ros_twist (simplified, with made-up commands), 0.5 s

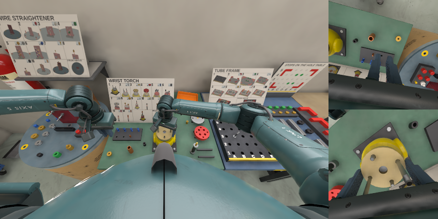R 414 -2 112, -4 2 -100, 36 93 1, 92. L 342 243 218, 0 0 -100, -1 100 0, 14. Base. Head 0 49. Camera 107 0 645, 66 0 -75, 0 -100 0

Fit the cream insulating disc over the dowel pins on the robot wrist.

right_twist: {linear: {x: 0.000, y: 0.000, z: -0.002}, angular: {x: 0.01, y: 0.01, z: 0.00}}
right_gripper: {position: 0.104}
left_twist: {linear: {x: 0.000, y: 0.000, z: 0.000}, angular: {x: 0.00, y: 0.00, z: 0.00}}
left_gripper: {position: 0.014}
cmd_vel: {linear: {x: 0.000, y: 0.000}, angular: {z: 0.000}}
head: {pan: 0.00, tilt: 0.00}
